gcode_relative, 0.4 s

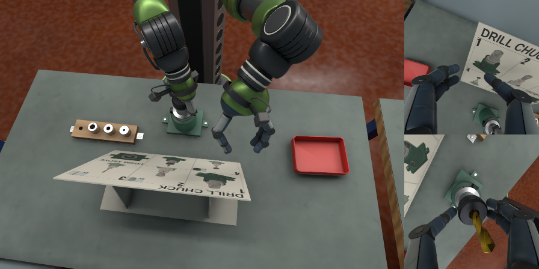R 416 289 153, -9 -19 -98, -40 -89 21, 53, tips 0 -36 145, 12 34 147, -12 34 147. L 495 514 273, 41 29 -86, 65 -76 6, 44, tips 0 32 145, 12 -30 147, -12 -30 147. Base. Camera 681 542 762, -31 -22 -93, -52 85 -3

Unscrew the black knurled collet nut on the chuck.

T1 G91 G1 X0.0 Y0.0 Z0.0 A0.0 B0.0 C0.0 S28.4
T1 M100 (thumb) 0.0 24.8 -7.0
T1 M100 (index) 0.0 -20.3 -4.5
T1 M100 (middle) 0.0 -20.6 -4.7
T2 G91 G1 X0.0 Y0.0 Z0.0 A0.0 B0.0 C0.0 S44.9
